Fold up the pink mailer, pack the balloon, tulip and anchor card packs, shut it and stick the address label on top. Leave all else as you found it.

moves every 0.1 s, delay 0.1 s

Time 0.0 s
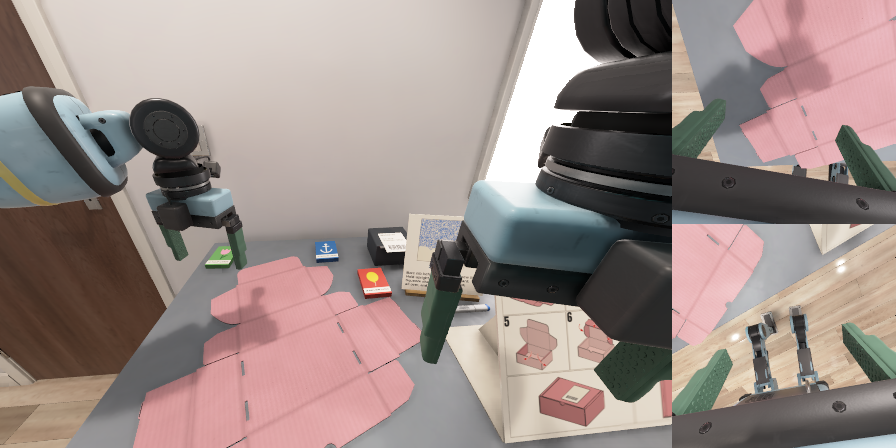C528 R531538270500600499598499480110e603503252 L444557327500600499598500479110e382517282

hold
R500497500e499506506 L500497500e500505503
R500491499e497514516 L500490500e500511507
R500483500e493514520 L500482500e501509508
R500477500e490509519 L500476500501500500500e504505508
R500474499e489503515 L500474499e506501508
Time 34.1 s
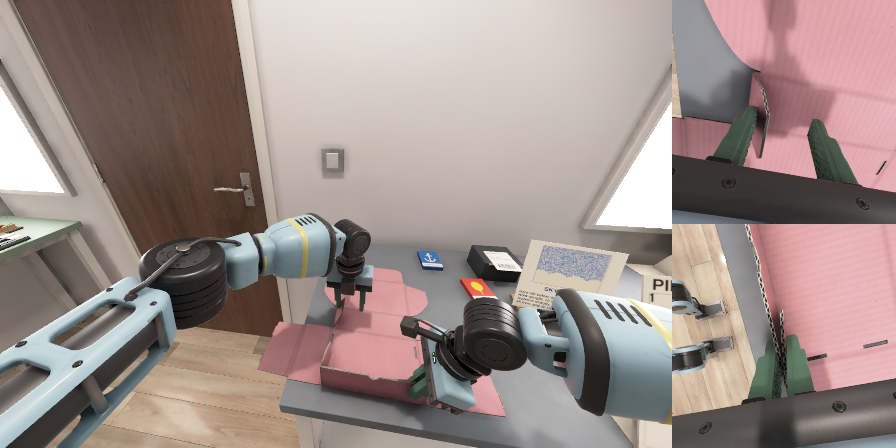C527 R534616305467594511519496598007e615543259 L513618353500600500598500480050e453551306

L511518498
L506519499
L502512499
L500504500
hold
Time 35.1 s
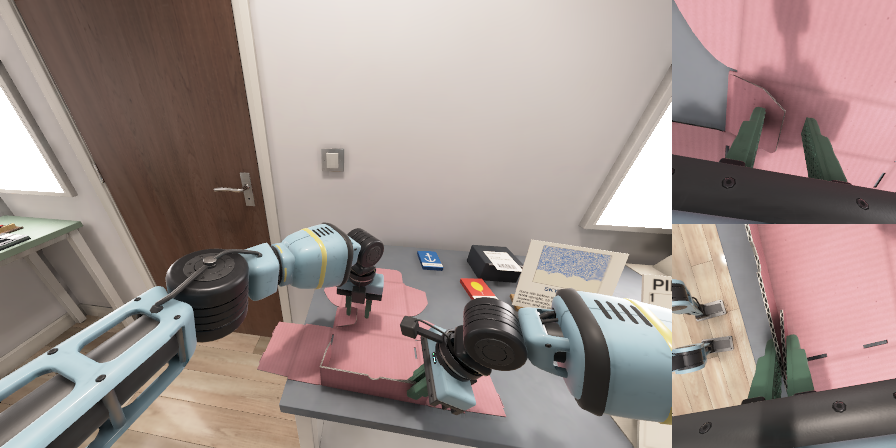C528 R534616305467594511519496598007e615543259 L512619353500600500598500480036e451551306

L471499509497500500500
L478500508495500501470
L487501505496500501500
hold
hold
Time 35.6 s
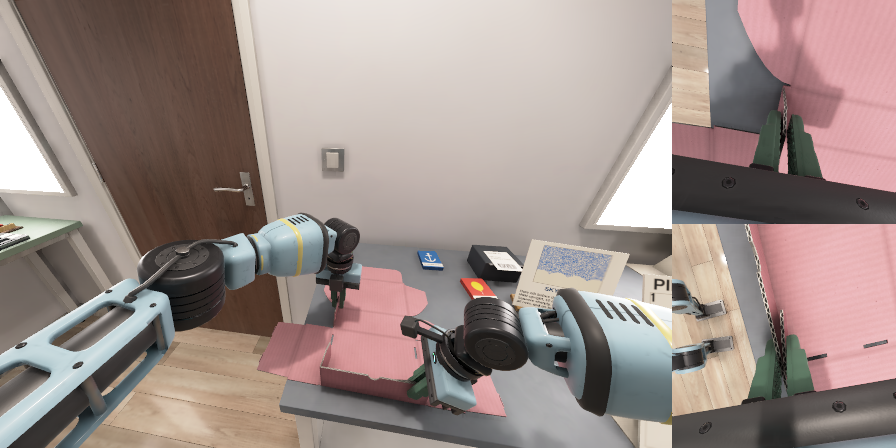C528 R534616304467594510519496598007e615543259 L500618357499600495598500481003e446551307

hold
hold
R500501501500499500523
hold
hold
L501500500
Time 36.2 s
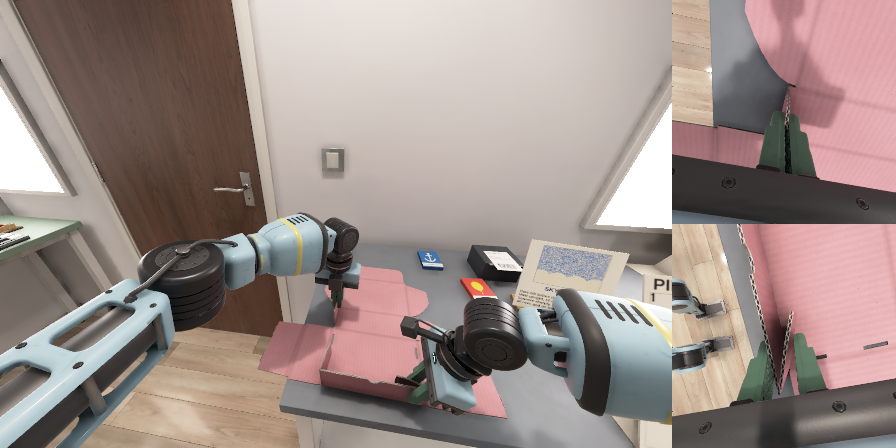C528 R534616304467594510519496598030e615543259 L500618357498600495598500481002e446551307

R503490499499504502500 L500499499504500499500
R510473496496511505500 L500496497511500498500
R518463497494516507500 L499494495516501497500
R527466508493519509500 L499494493518501496500
R536475521493521510514e518496477 L499494493520502496500e470485500
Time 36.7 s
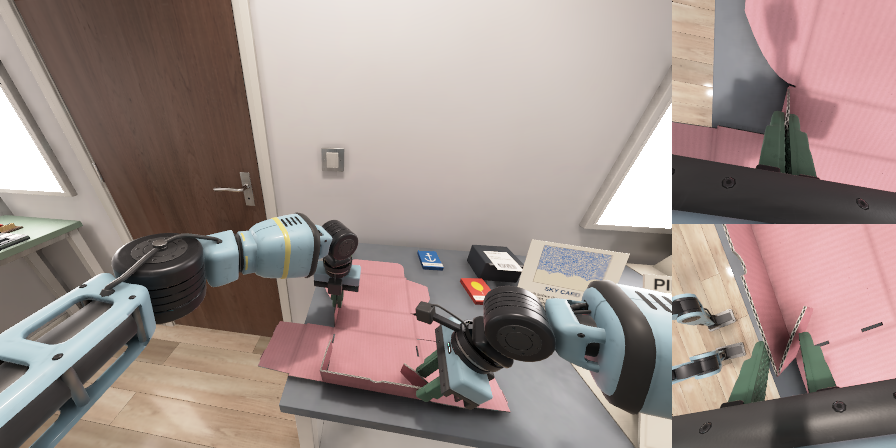C527 R540605304461592511536504593030e623540251 L500616356502599512598500482002e433546308

R539487530492522511500e513502483 L499494493521501496500e473484498
R538498535492521510500e507509491 L498494492521501496500
R535512537493520510500e501516500 L498496491520501496500
R530523537493520510500e497518505 L499497491520500496500
R526530536493520509500 L499497491521500496500
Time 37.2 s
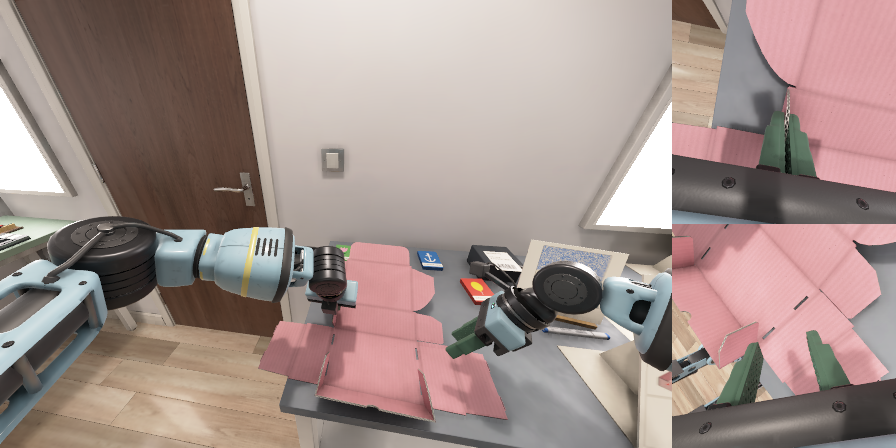C527 R559603322449584516566527570044e626545247 L499613351509587548598500481002e422541307

R522529533495518508500 L499497491519501497500
R513519519497511504500 L500499494511500498500
L500499499504500499500
hold
hold
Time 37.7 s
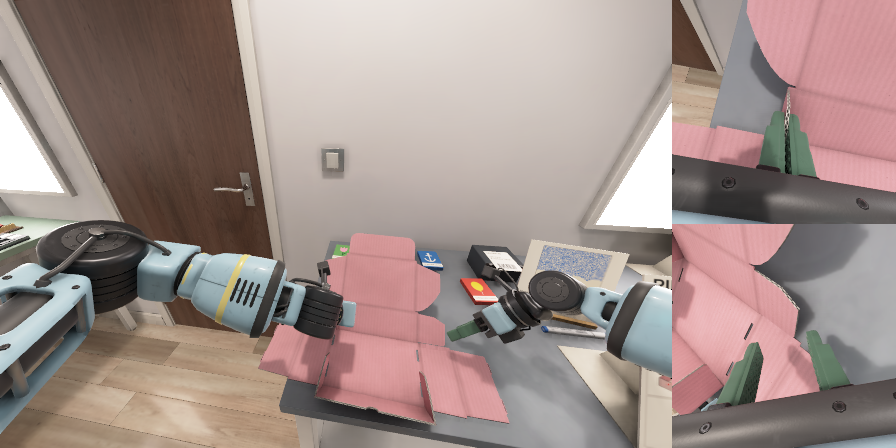C528 R567613333445581521576538553044e623551250 L499612348513575565598500480002e420543307

hold
R500502502
R498510507
R495518511
R494517512
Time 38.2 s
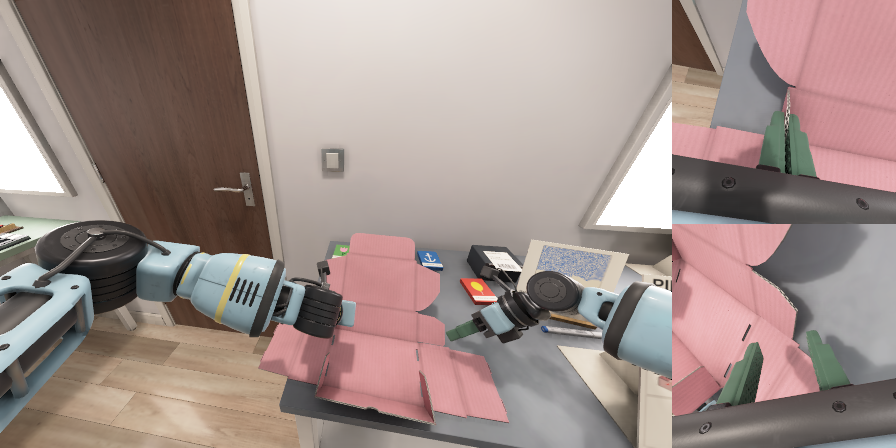C527 R566616335445581521576538553044e621554253 L499612348513575565598500480002e420543307

R492511511
R487504508
R481500504500501500500e492496510
R480493498497504500500
R481487494494507498500
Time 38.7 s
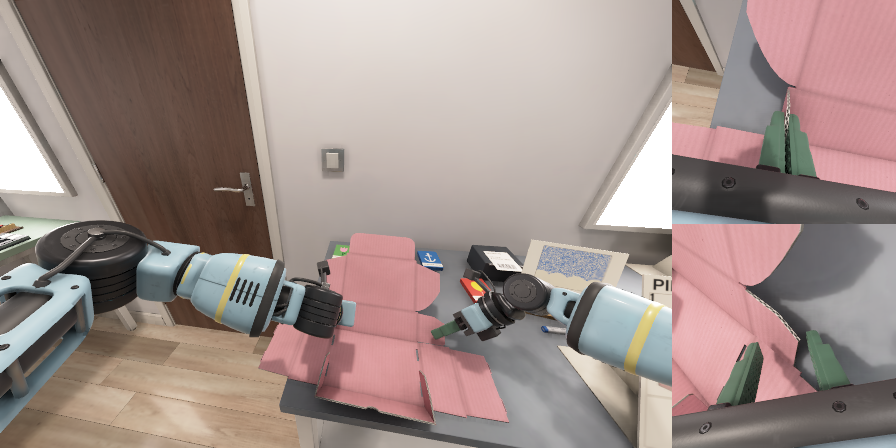C528 R559619339445581522577538552045e616553257 L499612348513575565598500481002e420543307

R480483491490511494500
R478483491487513490500
R474486494486514487500
R471490498486515484500e462468527
R470496504488516483500e452474530
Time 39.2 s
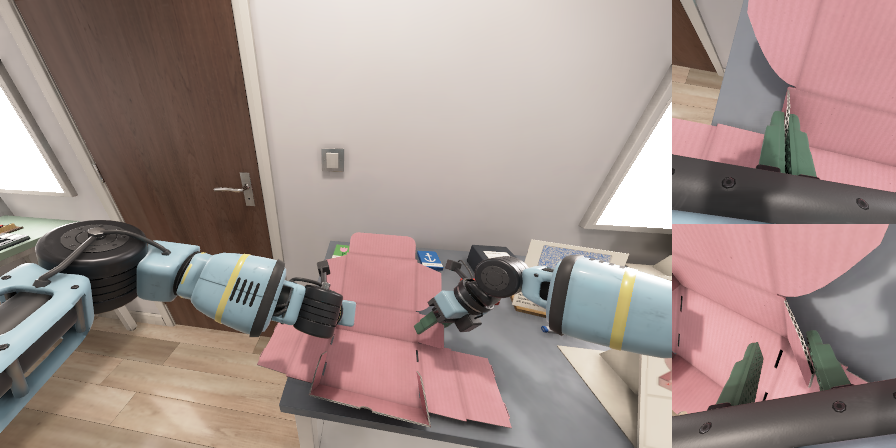C527 R547611335464592514592532525045e606538267 L499612348513575565598500481002e420543307

R471502510489517484500e445486530
R475509513491516486500e445496526
R480512515493514488500
R489515516495511489500 L501500500
R496514515496509491500
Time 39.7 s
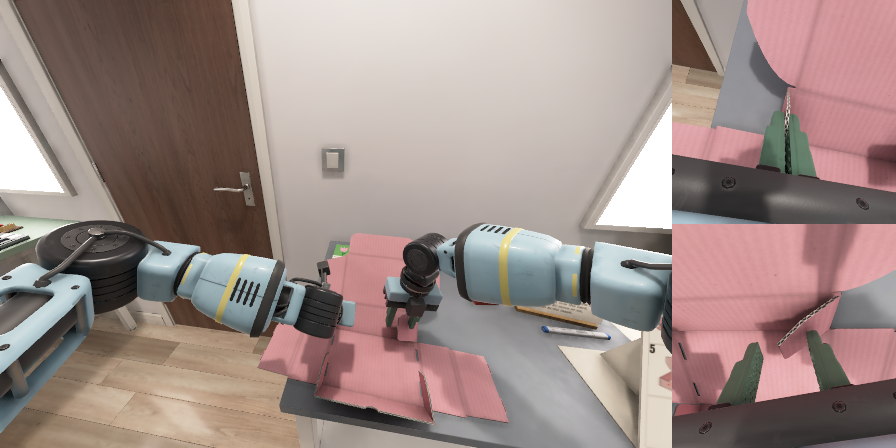C528 R535614341494600502600507493044e578537279 L499612348513575565598500481002e420543307

R500509509498505495500
hold
hold
R501501499500500501496
R504494490496503501500
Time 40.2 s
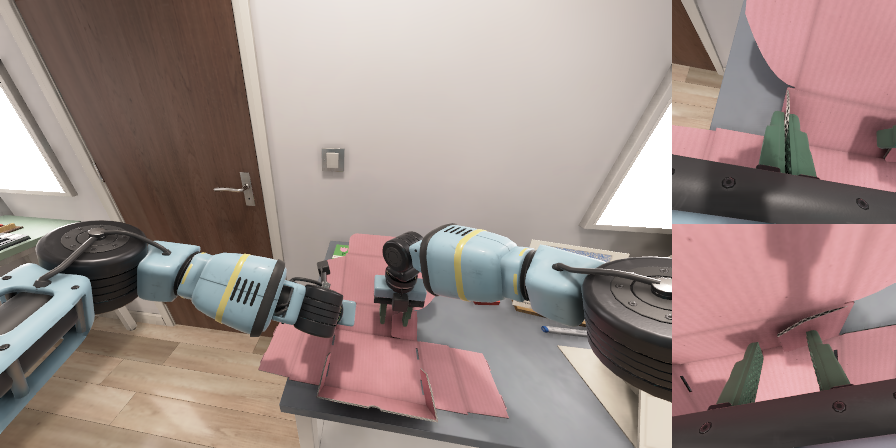C527 R534617344501600500599499486044e572539281 L499612348513575565598500481002e420543307

R509487482492505502495
R520490484489503502500
R529498490490501502494
R528503494494500502500
R522502497498500501470e512499497
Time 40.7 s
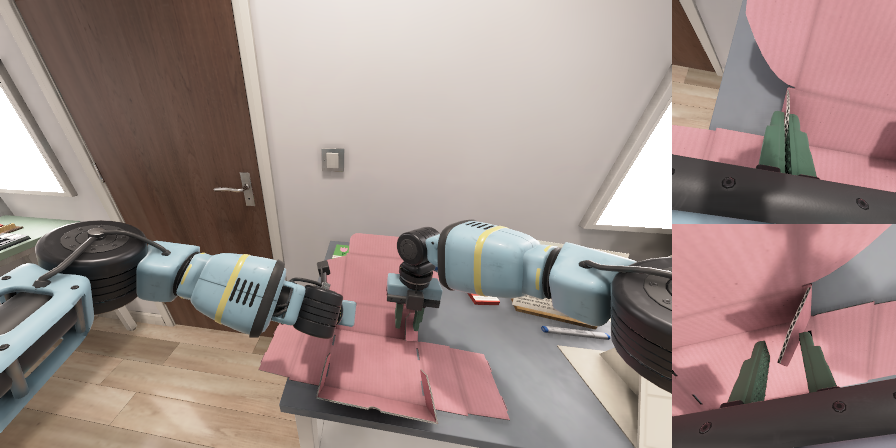C528 R544613337497599485598500481030e580539279 L499612348513575565598500481002e420543307

R512501498499500500500
R504500499
hold
L500500501501500500540
L500500500501500500540
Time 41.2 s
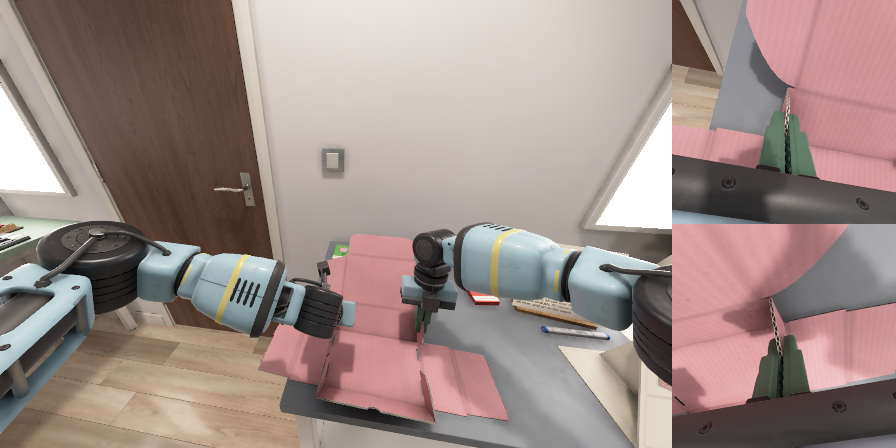C528 R548614337497599484598500481002e582539278 L499612348513575565598500481012e420543307

L500500500501500500532
hold
hold
hold
R500500500502500499500 L500501497
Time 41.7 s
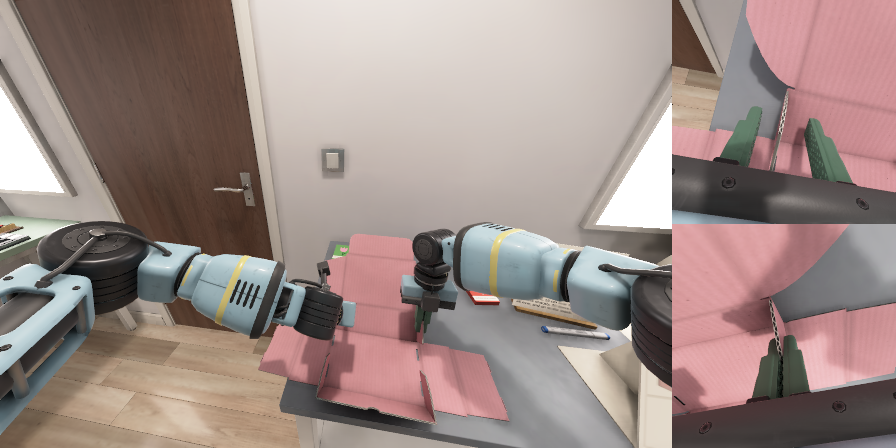C528 R548614337497599483598500481002e582539278 L499612348513574566598500481044e420543307

R499500498509500498500 L497503484499500500500
R499500495517500497500 L494505469e495502499
R498500492522500496500 L493506460499500500500e496503499
R497501490525499495500e523474486 L492508455e496504500
R497502489526499495500e517480486 L492515457e501511500
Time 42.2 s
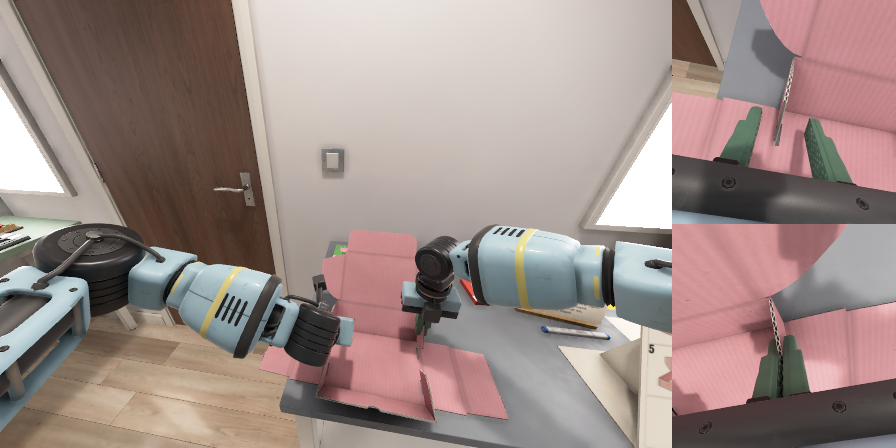C527 R548614334503600509598499480002e592528273 L496614334513575565598500481044e418545307

R496503489525499495500e510484491 L493524465e503517501
R496503490525499495500e503488495 L496525479
R497506491524500495500e501498499 L499512500
R497505493522500496500e500506502 L501499516
R497504496513499498500e498507503 L503498524
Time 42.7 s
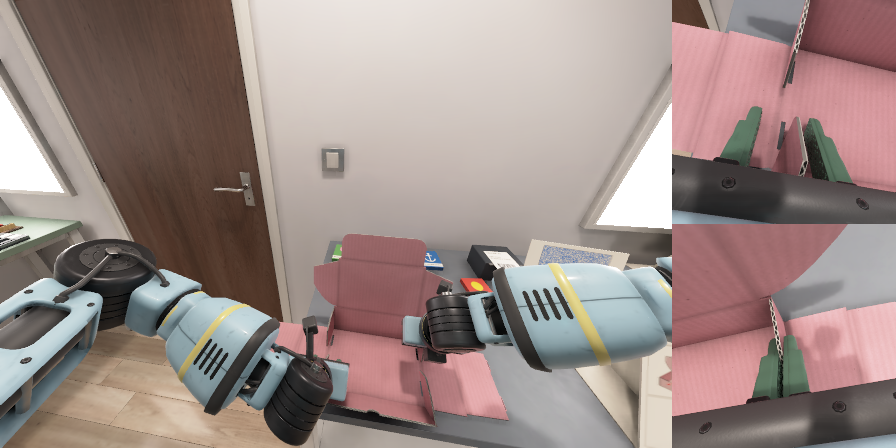C527 R547616328511584553598500480002e595525270 L494622323513575564598500480044e418549307

Re500503501 L504502525500500501486
R498500501 L504507525
R498500501500500500500 L504511523500500500460
L501510514
hold
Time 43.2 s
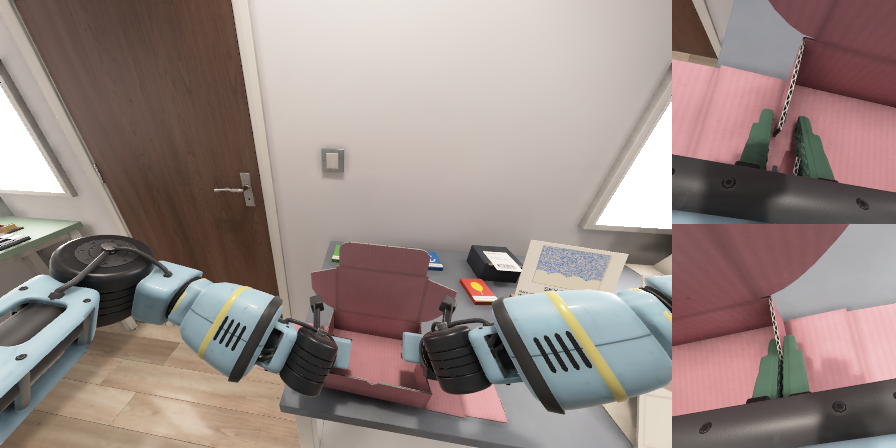C527 R547617328512580559598500480002e595526271 L496623335513576563598500480009e419549307

hold
hold
hold
R500500501500500500500
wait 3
R499500501500500500528 L500505501501500500500
